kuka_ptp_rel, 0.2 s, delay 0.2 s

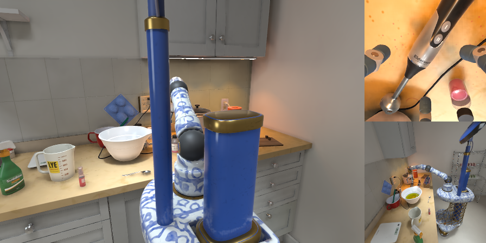R joints 11 54 -14 45 14 79 152, 674 -162 138, 7 3 -100, -99 -12 -8, 95, tips 0 -56 147, 48 28 147, -48 28 147. Torso joints 581. Base. Camera -542 294 497, 89 -38 -25, -39 -92 -1

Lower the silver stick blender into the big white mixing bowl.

PTP_REL {A1 0.01, A2 0.08, A3 0.01, A4 0.75, A5 0.07, A6 -0.83, A7 -0.21}
